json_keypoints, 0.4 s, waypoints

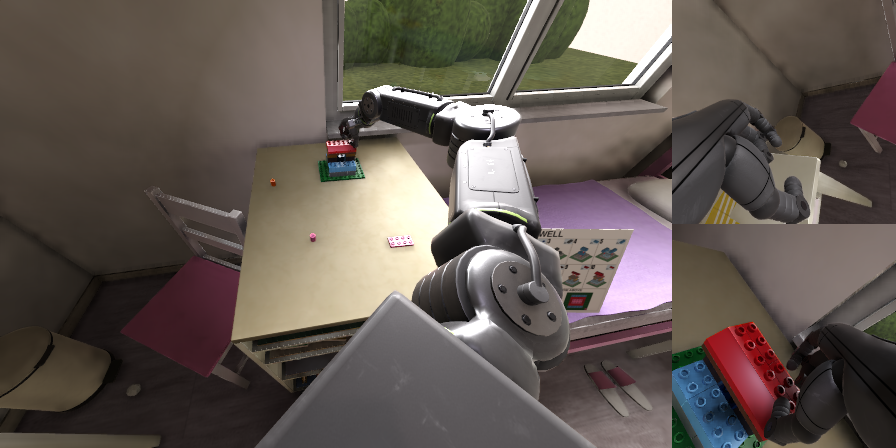R 583 -591 919, 12 -3 -99, 96 -24 12, 18, tips 11 20 88, 13 64 91, 5 36 63, -8 34 56, -17 33 50. L 499 381 987, 0 -1 -100, -100 -10 0, 22, tips 14 -16 90, 13 -63 92, 5 -37 63, -8 -34 55, -18 -33 50. Base. Head -45 48. Camera 103 -51 1295, 48 -48 -73, -71 -71 0
{"right": {"points": [569.1, -587.0, 1038.1, 565.1, -586.6, 916.7, 601.4, -595.5, 921.3], "thumb": [10.7, 19.9, 87.7], "index": [13.5, 63.9, 91.3], "middle": [5.3, 36.4, 62.8], "ring": [-8.0, 33.7, 55.8], "little": [-17.4, 32.9, 50.0]}, "left": {"points": [499.4, 382.0, 1106.9, 478.4, 378.6, 987.0, 520.1, 382.7, 986.9], "thumb": [13.6, -15.6, 90.3], "index": [13.4, -63.3, 92.0], "middle": [5.5, -36.8, 62.5], "ring": [-8.3, -33.7, 55.2], "little": [-17.6, -33.2, 49.8]}, "base": [0.0, 0.0, 0.000], "head": [-0.788, 0.830]}

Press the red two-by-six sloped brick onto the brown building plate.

{"right": {"points": [574.3, -590.8, 1038.0, 565.8, -588.9, 916.1, 611.0, -600.0, 921.7], "thumb": [16.2, 10.2, 92.7], "index": [13.5, 64.0, 91.3], "middle": [5.2, 36.9, 62.6], "ring": [-8.1, 33.8, 55.3], "little": [-17.8, 33.3, 49.7]}, "left": {"points": [503.3, 378.3, 1106.7, 481.7, 375.4, 986.8, 523.8, 379.5, 986.6], "thumb": [14.3, -15.1, 90.0], "index": [13.0, -63.3, 91.9], "middle": [5.5, -36.9, 61.9], "ring": [-8.3, -33.7, 55.1], "little": [-18.2, -33.2, 49.3]}, "base": [0.1, -0.1, 0.000], "head": [-0.787, 0.830]}
